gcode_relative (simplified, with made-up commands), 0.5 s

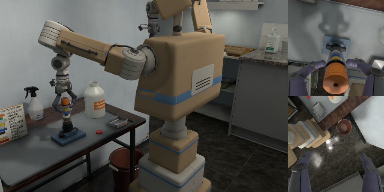R 356 -254 401, 0 0 -100, 79 -61 0, 126, tips 0 -74 146, 0 74 147. L 434 309 162, -1 0 -100, 21 -98 0, 49, tips 0 33 131, 0 -33 132. Base. Camera -536 884 645, 60 -72 -35, -76 -64 2

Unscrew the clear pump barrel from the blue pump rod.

T2 G91 G1 X-0.1 Y-0.2 Z0.3 A0.0 B-0.4 C-43.9 S49.3
